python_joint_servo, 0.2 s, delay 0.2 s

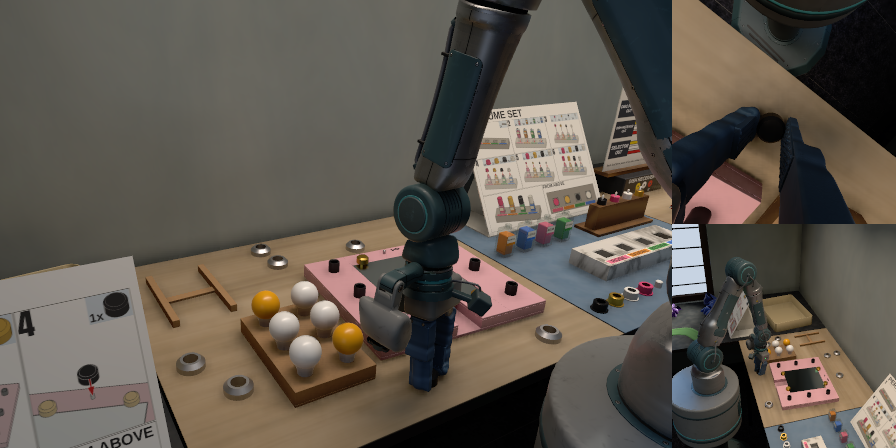R joints -32 28 142 17 17 -10, 283 180 14, -12 2 -99, -43 90 7, 28. Torso joints 114. Base. Camera -226 569 514, 83 -40 -39, -42 -91 4
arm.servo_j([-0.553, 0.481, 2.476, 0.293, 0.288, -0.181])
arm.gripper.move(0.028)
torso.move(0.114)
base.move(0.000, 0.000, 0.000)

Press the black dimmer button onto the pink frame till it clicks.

arm.servo_j([-0.544, 0.372, 2.472, 0.212, 0.398, -0.103])
arm.gripper.move(0.000)
